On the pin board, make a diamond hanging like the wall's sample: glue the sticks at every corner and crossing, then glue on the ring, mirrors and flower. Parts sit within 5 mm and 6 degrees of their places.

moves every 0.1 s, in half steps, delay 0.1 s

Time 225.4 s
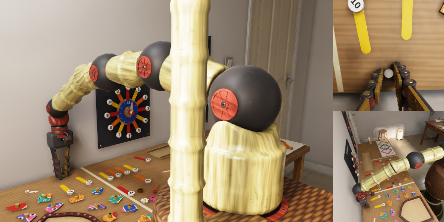C512 R395629531500600500428500431020e462517460

R504498497502500501497
hold
hold
R504480497
R507462495
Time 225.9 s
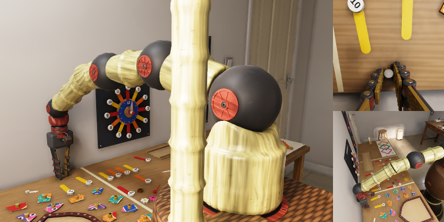C512 R395629531500600500428500431020e462517460

R518444482
R536442464
R558458442
R573480427
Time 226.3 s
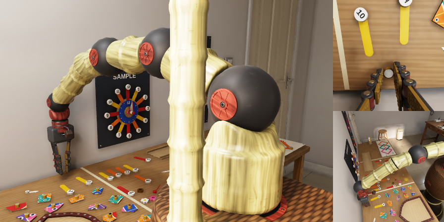C512 R399619526499600501428500431020e465496456

R580498422
R573498427
R558498442
R541496458
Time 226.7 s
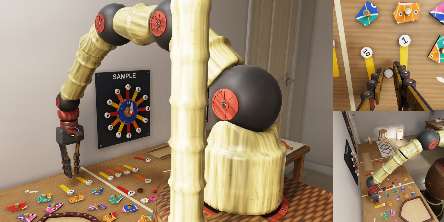C512 R413619512499600501428500431020e470483451

R522496478
hold
hold
hold
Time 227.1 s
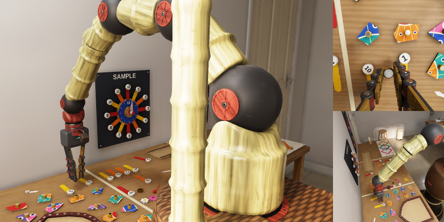C512 R418619507500600501428500431020e472478449

hold
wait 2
R502496501
hold
hold
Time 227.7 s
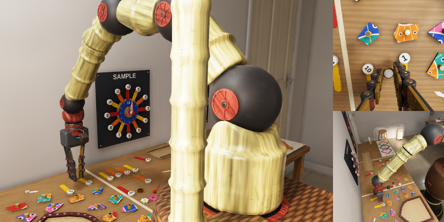C512 R418619507500600500428500431020e472478449

hold
B500498500
B501493500
B502484500
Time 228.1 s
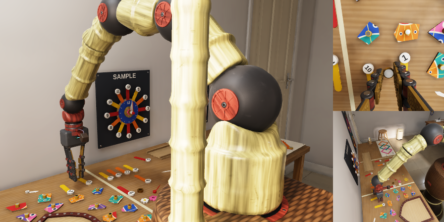C512 R418619507500600500428500431020e472478449

B502474500
B503465501
B504456501
B505449500
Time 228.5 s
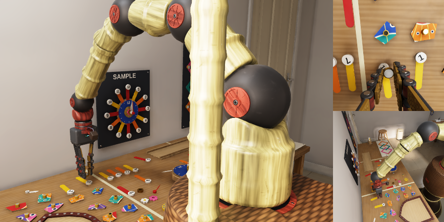C512 R428619516500600500428500431020e482478459

B505442500
B506436500
B506431501
B506428501
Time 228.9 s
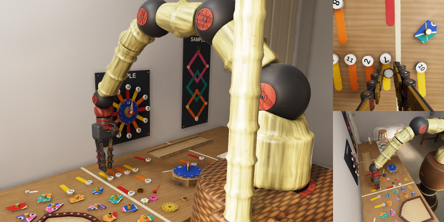C512 R446619534500600500428500431020e501478476

B506427501
B507426500
B507426500
B507427500
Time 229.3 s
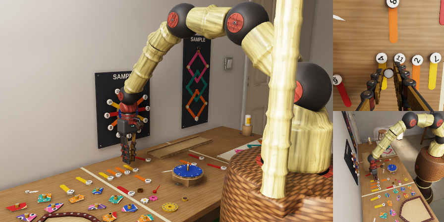C512 R465619551500600500428500431020e517478491

B506430501
B506435501
B505440501
B505447500
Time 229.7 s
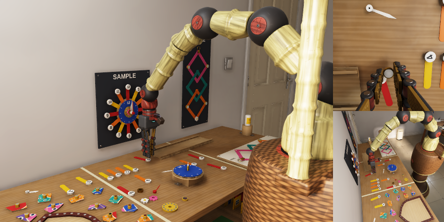C512 R485619570500600500428500431020e537478511

B504454500
B503462500
B502471500
B502481500
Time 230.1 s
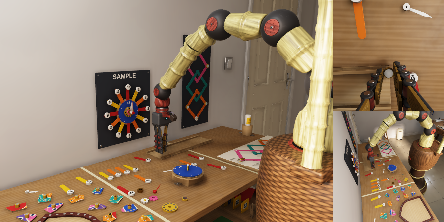C512 R500619584500600500428500431020e554478526

B501490500
hold
hold
hold
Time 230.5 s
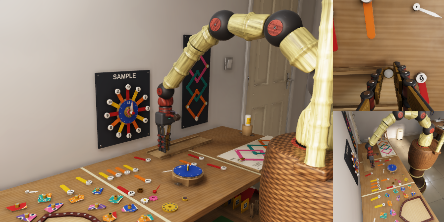C512 R501619585500600500428500431020e556478528

hold
hold
R511480501
R521466504500498500500
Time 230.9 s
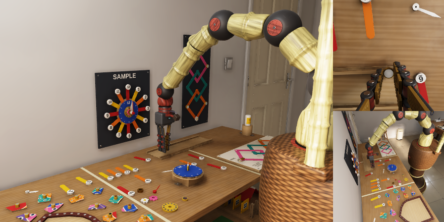C512 R501618585500600500428500431020e556478528

R555466512500488500500
R591482519500476500500
R614492526500468500500
R620494529500468500500
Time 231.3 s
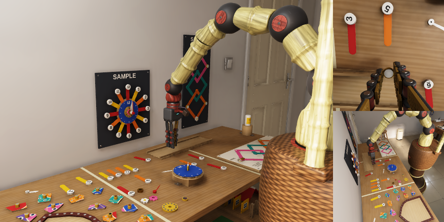C512 R517614589499600501439500421020e565470529

R621496527498468499500
R621498527499470497500
R620498529501470498500
R621498527501468498500
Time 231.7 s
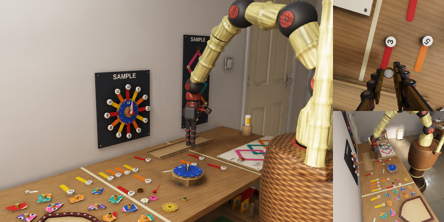C512 R541614594499600500457500410020e577466533

R621498527501468498500
R621496527501468498500
R621498527501470498500
R618498528501470498500
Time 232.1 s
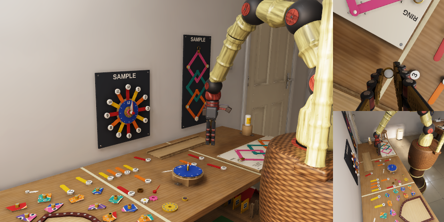C512 R565614600499600500478500402020e591463537

R613502526501468498500
R605506524501470498500
R587514519499480497500
R568524516
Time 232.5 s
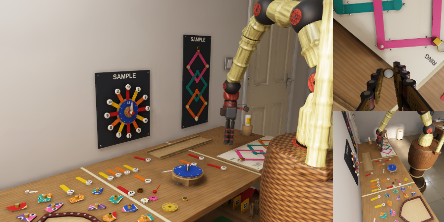C512 R586615605499600500497500400020e602464541

R548530511501498498500
R533530506
R519516503
hold
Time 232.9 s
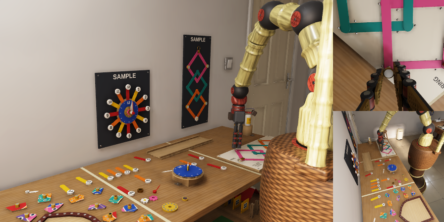C512 R594621607499600500498500400020e606467544

hold
hold
hold
hold
R499498497
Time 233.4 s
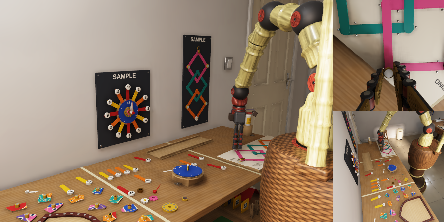C512 R594622607500600500498500400020e606468544

R498498495
hold
R497496496
hold
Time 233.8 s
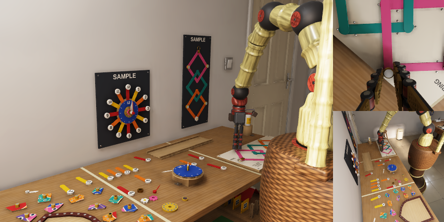C512 R594622607500600500498500400020e606468544

hold
hold
R505502498500502500500
R510508498
R508512497
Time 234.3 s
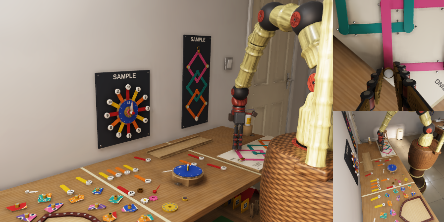C512 R594622607500600500497500400020e606468544

R504510497
R502506496
R502504496
hold
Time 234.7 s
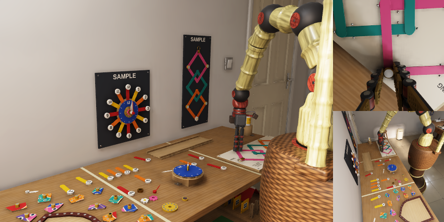C512 R595625607500600500497500400020e606470546

hold
R499498497
R499498497500500500506
hold
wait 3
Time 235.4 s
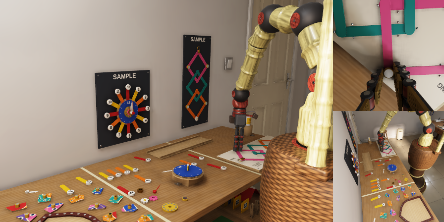C512 R595625607500600500497500400021e606470546

hold
hold
hold
R500476496
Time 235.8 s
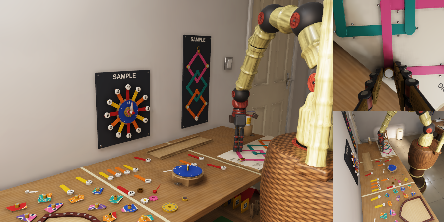C512 R595625607500600500497500400026e606470546

R501450494
R496412491
R487394478500500500516
R464410446
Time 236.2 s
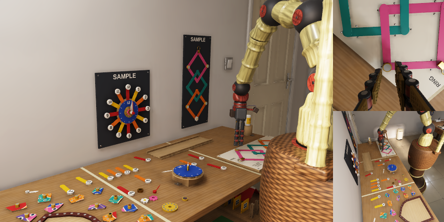C512 R594614606499600500497500400026e607464542

R445446414
R431478393
R426490389
R427498387
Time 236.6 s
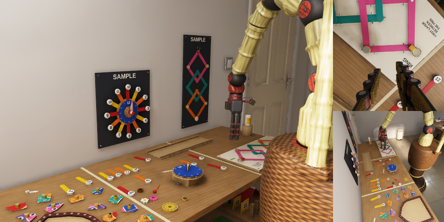C512 R581604586500600501497501400038e600450526

R428498385
R427498387
R427498387
R429498388
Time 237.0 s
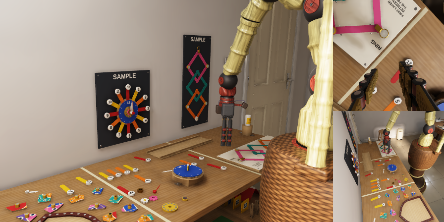C512 R567604564500600501497501400042e592445515

R430498386
R429498388
R427498387
R427498387
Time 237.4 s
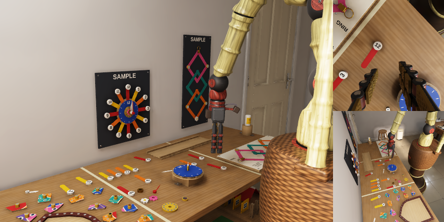C512 R552604541501600501497501400042e584442503

R429498388
R429498388
R429498388
R429498388
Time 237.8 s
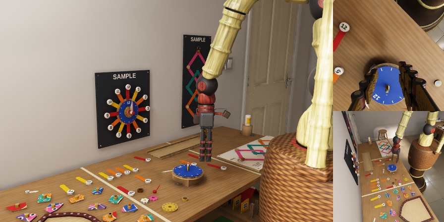C512 R537604519501600501497501400042e576441491

R428498390
R428498390
R430502391
R440516405
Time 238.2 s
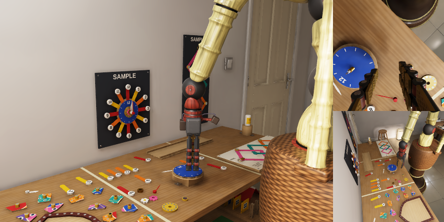C512 R525604500501600501497501400042e570441482

R455534426
R472554457
R488566480
R497566496
